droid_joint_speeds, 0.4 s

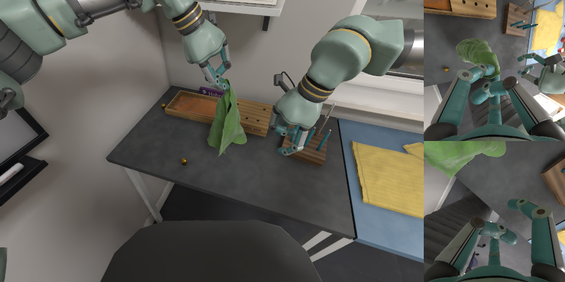R joints 120 47 -112 121 -96 79 -35, 437 -168 211, 10 21 -97, -14 -96 -22, 48, tips 0 28 102, 30 17 147, -30 17 147. L joints 107 19 -86 83 -92 87 -38, 537 -41 313, 7 -48 -88, 18 -86 48, 14, tips 0 -29 102, 8 -3 146, -8 -3 146. Torso joints 291. Base. Head -1 47. Camera 106 -2 565, 68 -1 -74, -1 -100 0

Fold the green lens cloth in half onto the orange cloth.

[-0.14, 0.28, 0.07, 0.09, -0.04, -0.28, 0.13, 0.66, 0.000, 0.000, 0.000, 0.000, 0.000, 0.000, 0.000, 0.000, 0.000, 0.20, -0.17, -0.15, -0.04, -0.23, 0.10, 0.89, 1.00, 0.000, 0.000, 0.002, 0.000, 0.000, 0.000, 0.000, 0.000, 0.000, 0.000, 0.000, 0.000, 0.000, 0.00, 0.00]
